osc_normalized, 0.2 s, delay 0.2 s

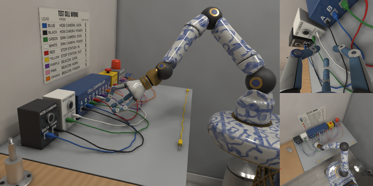R 628 178 92, 73 34 -59, -53 -25 -81, 40, tips 0 -28 147, 24 14 146, -24 14 147. Base. Camera 317 974 433, 23 -92 -32, -96 -26 7

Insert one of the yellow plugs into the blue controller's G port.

[-0.321, 0.044, -0.016, -0.017, 0.006, 0.345, 0.43, 0.000, 0.000, 0.000, 0.000, 0.000, 0.000, 0.000, 0.000, 0.000, 0.000, 0.000, 0.000]
